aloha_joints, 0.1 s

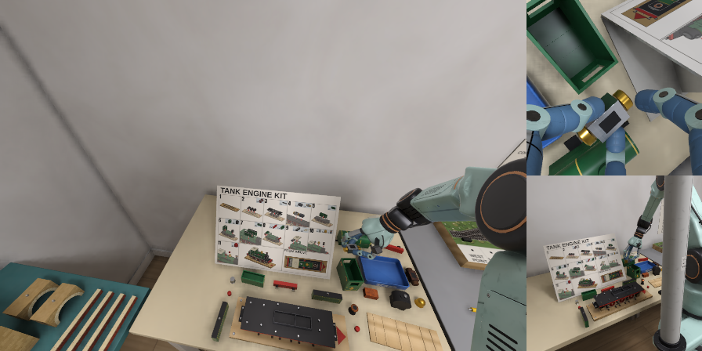R joints 15 31 100 34 53 -75, 471 -26 99, -1 43 -90, 82 53 24, 30, tips 0 -18 145, 25 14 147, -19 12 150. Torso joints 256. Base. Camera 59 223 716, 77 12 -63, 16 -99 0
[0.265, 0.540, 1.747, 0.597, 0.931, -1.300, 0.21, 0.000, -0.018, 0.145, 0.025, 0.014, 0.147, -0.019, 0.012, 0.150, 0.256, 0.000, 0.000, 0.000]

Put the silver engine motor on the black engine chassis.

[0.224, 0.414, 1.795, 0.510, 0.959, -1.356, 0.11, 0.000, -0.014, 0.143, 0.025, 0.014, 0.147, -0.014, 0.008, 0.149, 0.256, 0.000, 0.000, 0.000]
